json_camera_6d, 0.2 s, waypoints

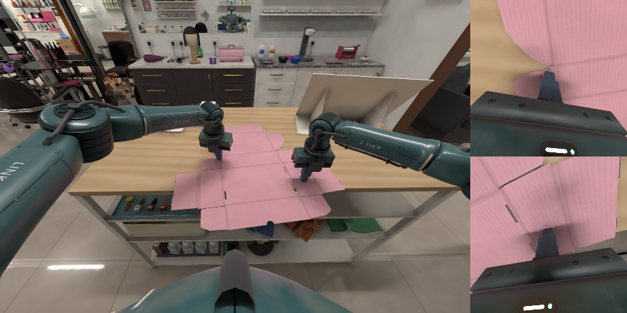R 241 75 585, 1 75 67, 100 -1 -1, 0. L -63 0 668, 5 61 79, 97 15 -17, 0. Base. Head 0 41. Camera 1296, 0 -75 -66
{"right": {"position": [0.241, 0.075, 0.585], "rotation": [0.003, -0.665, 0.747, 1.000, -0.006, -0.010], "gripper": 0.000}, "left": {"position": [-0.063, 0.000, 0.668], "rotation": [0.227, -0.779, 0.584, 0.973, 0.153, -0.173], "gripper": 0.000}, "base": [0.000, 0.000, 0.000], "head": [-0.001, 0.719]}

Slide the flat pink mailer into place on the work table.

{"right": {"position": [0.239, 0.078, 0.588], "rotation": [0.002, -0.663, 0.749, 1.000, -0.004, -0.006], "gripper": 0.000}, "left": {"position": [-0.071, -0.009, 0.682], "rotation": [0.254, -0.814, 0.522, 0.965, 0.180, -0.189], "gripper": 0.000}, "base": [0.000, 0.000, 0.001], "head": [-0.003, 0.719]}
